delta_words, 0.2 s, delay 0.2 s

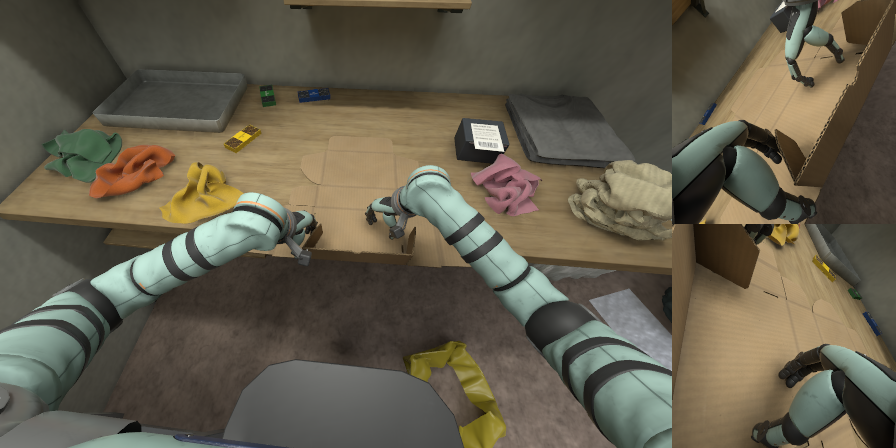R 107 555 369, 9 99 -11, -63 14 77, 53, tips 13 7 104, 18 73 105, 4 72 105. L -75 510 301, -3 100 -6, -40 -7 -92, 52, tips 13 -7 105, 17 -71 106, 3 -73 105. Base. Head 6 49. Camera 1374, -1 82 57, 100 1 0

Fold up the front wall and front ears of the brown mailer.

R right 1 down 7 near 1 tipnear 1 tipright 1 open 3t500500500i499503501m501503501 L right 38 down 7 near 31 tipnear 6 ccw 3 tipleft 3 open 1t500500500i500499499m499500500 B500500500 E500500
